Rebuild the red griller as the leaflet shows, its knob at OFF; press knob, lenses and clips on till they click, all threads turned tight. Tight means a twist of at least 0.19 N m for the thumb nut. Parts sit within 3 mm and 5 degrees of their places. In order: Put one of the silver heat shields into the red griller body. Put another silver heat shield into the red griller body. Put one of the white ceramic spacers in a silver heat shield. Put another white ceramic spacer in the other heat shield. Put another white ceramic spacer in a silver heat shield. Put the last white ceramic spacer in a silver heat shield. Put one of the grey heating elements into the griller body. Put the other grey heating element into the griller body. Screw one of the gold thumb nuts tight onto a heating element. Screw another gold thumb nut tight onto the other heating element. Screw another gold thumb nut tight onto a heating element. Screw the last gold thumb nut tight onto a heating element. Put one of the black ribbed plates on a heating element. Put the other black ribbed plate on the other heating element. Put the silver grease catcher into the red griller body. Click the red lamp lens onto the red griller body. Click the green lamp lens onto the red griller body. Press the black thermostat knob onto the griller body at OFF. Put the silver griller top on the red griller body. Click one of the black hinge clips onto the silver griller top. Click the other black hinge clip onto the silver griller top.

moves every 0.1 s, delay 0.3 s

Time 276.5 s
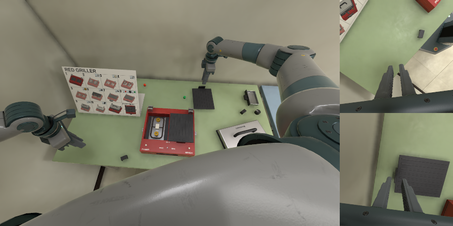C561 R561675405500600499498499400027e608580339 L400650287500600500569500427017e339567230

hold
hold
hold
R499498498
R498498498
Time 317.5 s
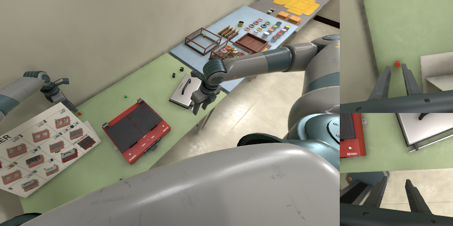C561 R542651334499600500585501553049e626566331 L350681352500600499569500427031e361583273

hold
hold
hold
hold
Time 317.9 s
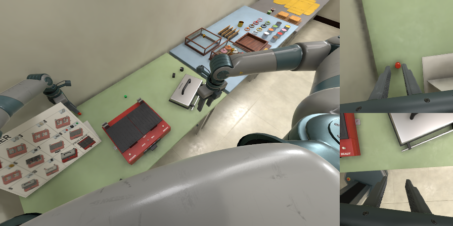C561 R546650337500600499586501552049e629564328 L350684352500600500569500427031e362585273

L501498498
R499500498 L502498499
L501498499
hold
hold
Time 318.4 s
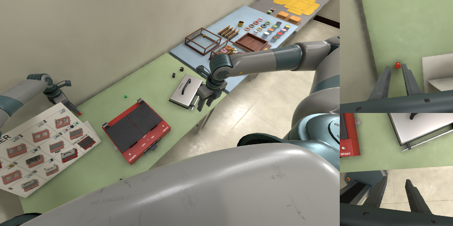C561 R546650337500600500586500552049e629564328 L350684352500600500569500427031e362585273

hold
L501505497
L500512495
L500518494
L500519496
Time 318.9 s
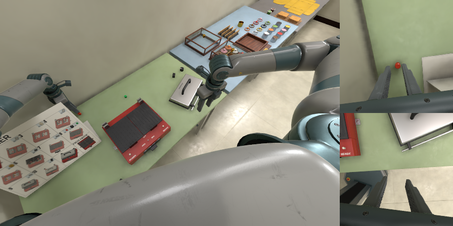C561 R546650336500600500586500552049e629564329 L350684352500600500569500427031e362585273

L501517498
L501513498
R501499499 L500507498
L500502499501500500500
